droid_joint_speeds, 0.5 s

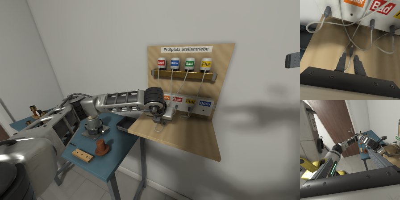R joints 75 31 -20 107 -49 83 -8, 310 -64 343, -28 93 -25, 96 25 -13, 110. L joints 81 53 -74 120 -127 90 74, 500 220 49, 61 11 -79, 18 -98 0, 23. Torso joints 433. Base. Camera 118 50 341, 77 49 -41, 54 -84 0

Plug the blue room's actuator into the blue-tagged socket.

[0.00, 0.00, 0.00, 0.00, 0.00, 0.00, 0.00, 0.00, -0.08, -0.09, -0.05, -0.20, -0.12, -0.13, -0.05, 0.79, 0.000, 0.000, 0.000, 0.000]
